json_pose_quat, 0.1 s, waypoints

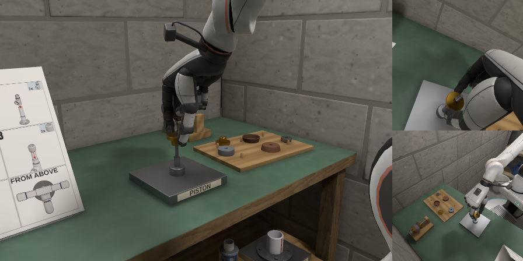R 604 79 876, -2 14 -99, 99 14 0, 22, tips 21 37 176, 21 96 177, 9 64 89, -15 61 79, -31 59 72. Base. Camera -91 280 1095, 90 -32 -28, -34 -94 -1
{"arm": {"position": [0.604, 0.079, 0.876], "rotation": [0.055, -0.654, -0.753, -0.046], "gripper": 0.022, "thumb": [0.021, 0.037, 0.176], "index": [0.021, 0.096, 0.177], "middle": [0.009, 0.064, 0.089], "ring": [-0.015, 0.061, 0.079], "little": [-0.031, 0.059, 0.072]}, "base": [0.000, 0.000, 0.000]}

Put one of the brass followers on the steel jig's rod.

{"arm": {"position": [0.604, 0.079, 0.852], "rotation": [0.056, -0.654, -0.753, -0.048], "gripper": 0.005, "thumb": [0.022, 0.047, 0.174], "index": [0.023, 0.087, 0.176], "middle": [0.009, 0.063, 0.089], "ring": [-0.014, 0.061, 0.079], "little": [-0.030, 0.059, 0.073]}}
